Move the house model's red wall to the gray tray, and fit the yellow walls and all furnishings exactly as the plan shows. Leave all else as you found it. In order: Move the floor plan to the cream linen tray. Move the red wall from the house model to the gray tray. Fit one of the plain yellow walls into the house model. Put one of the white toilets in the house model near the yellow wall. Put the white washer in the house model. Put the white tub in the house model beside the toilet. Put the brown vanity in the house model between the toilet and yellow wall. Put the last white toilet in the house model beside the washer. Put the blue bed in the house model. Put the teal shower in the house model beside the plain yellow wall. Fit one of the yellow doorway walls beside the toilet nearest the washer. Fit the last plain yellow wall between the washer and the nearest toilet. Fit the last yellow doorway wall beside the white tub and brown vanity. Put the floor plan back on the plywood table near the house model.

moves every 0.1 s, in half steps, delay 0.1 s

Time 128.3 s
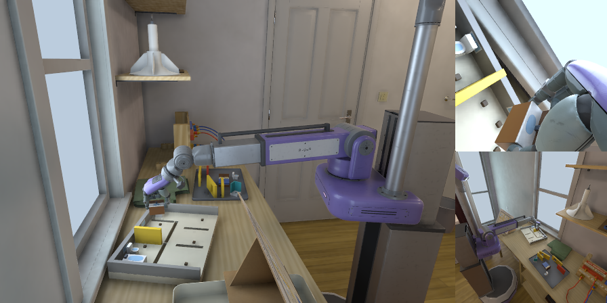C518 R435633481498596527401502487029t515512622i515578623m506534578r492530571l483531564e488581480

R471506411500536502500
R475504423500530500500
R480502440500524500500
R490500465
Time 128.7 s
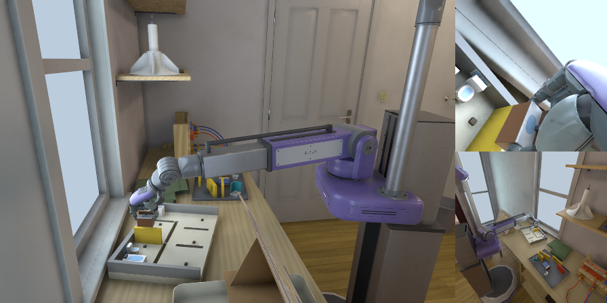C518 R430634465504596527400502509029t515512622i515578623m506534578r492530571l483531564e480582461

hold
hold
hold
Rt500505499i501495500
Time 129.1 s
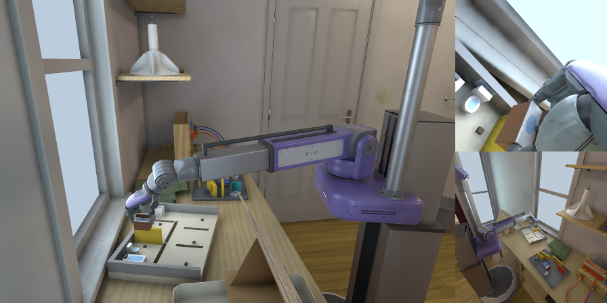C518 R429635463504596527401502511029t515512622i515578623m506534578r492530571l483531564e479583459

hold
hold
R503496504
hold
